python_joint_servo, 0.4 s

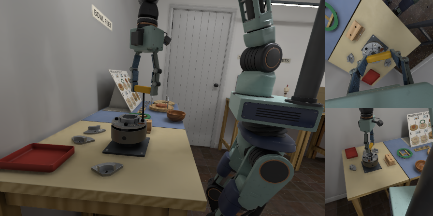R joints -35 20 -3 107 1 52 -39, 414 249 218, 0 0 -100, -95 32 0, 79. Torso joints 433. Base. Camera 201 703 268, 29 -93 -22, -95 -31 8
arm.servo_j([-0.613, 0.355, -0.044, 1.868, 0.019, 0.914, -0.683])
arm.gripper.move(0.079)
torso.move(0.433)
base.move(0.000, 0.000, 0.000)

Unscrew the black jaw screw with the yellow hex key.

arm.servo_j([-0.485, 0.365, 0.111, 1.861, -0.053, 0.927, -1.579])
arm.gripper.move(0.069)
